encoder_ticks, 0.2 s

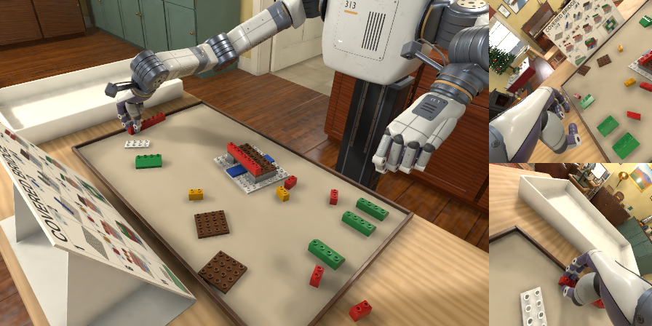R joints 58 26 -43 62 12 -107 95, 669 -366 27, -1 0 -100, 11 -99 0, 12, tips 15 32 124, 24 59 125, 6 59 124, -10 41 59, -21 41 53. L joints 77 75 -68 118 71 -69 34, 521 315 181, 0 0 -100, -98 18 0, 15, tips 17 -26 106, 17 -68 108, 6 -43 74, -10 -40 66, -22 -39 59. Torso joints 653. Base. Camera 1029 460 519, -57 -57 -59, -72 69 3
2703,2340,1554,2755,2184,832,3126,12,15,32,124,24,59,125,6,59,124,-10,41,59,-21,41,53,2929,2900,1275,3393,2861,1263,2441,15,17,-26,106,17,-68,108,6,-43,74,-10,-40,66,-22,-39,59,653,0,0,2048

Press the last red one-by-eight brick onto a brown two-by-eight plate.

2705,2331,1553,2754,2181,826,3131,0,15,38,123,23,56,124,6,57,123,-10,41,58,-21,41,52,2929,2900,1275,3393,2861,1263,2441,15,18,-26,106,17,-68,108,6,-43,74,-10,-41,66,-21,-39,59,653,0,0,2048
